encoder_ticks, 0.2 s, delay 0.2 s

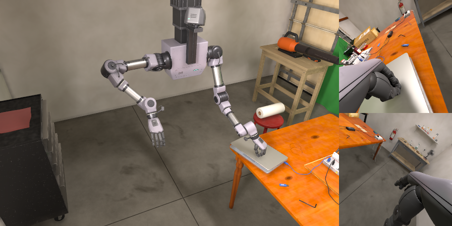R joints -43 105 129 16 -38 92, 436 -372 347, 0 0 -100, 100 0 0, 96, tips 15 -12 123, 26 105 124, 5 106 125, -16 106 122, -40 102 103. L joints 18 3 54 -23 -40 43, 562 347 54, 0 0 -100, -87 -49 -1, 0, tips 13 -42 124, 21 -50 125, 5 -51 125, -12 -41 60, -27 -39 55. Torso joints 595. Base. Camera 1575 -782 1354, -76 32 -56, 39 92 -1
1562,3239,3520,2234,1617,3093,96,15,-12,123,26,105,124,5,106,125,-16,106,122,-40,102,103,2248,2080,2659,1785,1588,2539,0,13,-42,124,21,-50,125,5,-51,125,-12,-41,60,-27,-39,55,595,0,0,2048

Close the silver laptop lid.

1564,3235,3521,2238,1615,3086,96,15,-12,123,26,105,124,5,106,125,-16,106,122,-40,102,103,2249,2080,2646,1782,1597,2545,0,16,-53,120,21,-46,123,5,-46,123,-12,-42,57,-28,-40,52,595,0,0,2048
